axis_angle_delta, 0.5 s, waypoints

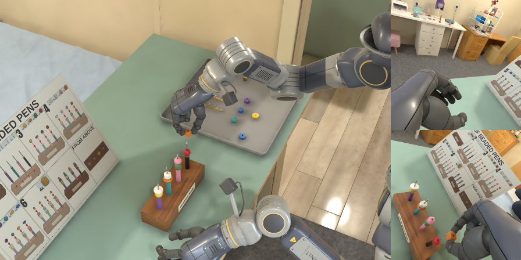R 526 -129 188, 0 0 -100, 97 25 0, 5, tips 15 32 124, 16 60 126, 7 44 67, -9 41 60, -21 40 55. L 526 191 160, 73 -37 -57, -45 -89 0, 25, tips 15 -27 124, 21 -66 125, 4 -67 125, -12 -67 122, -27 -69 109. Base. Camera 393 808 1111, 9 -71 -70, -99 -12 0

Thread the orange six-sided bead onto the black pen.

right position: 0.2 0.0 -2.4; rotation: 0.16 -0.99 -0.01 1.0; gripper: 0.0; thumb: 0.1 0.5 -0.1; index: 0.0 -0.4 -0.2; middle: 0.0 0.0 0.0; ring: 0.0 0.0 0.0; little: 0.1 0.0 0.1
left position: 0.0 0.0 0.0; gripper: 2.5; thumb: 0.0 0.0 0.0; index: 0.0 -0.1 0.0; middle: 0.0 0.0 0.0; ring: 0.0 0.0 0.0; little: 0.0 0.0 0.0
base: 0.0 0.0 0.0
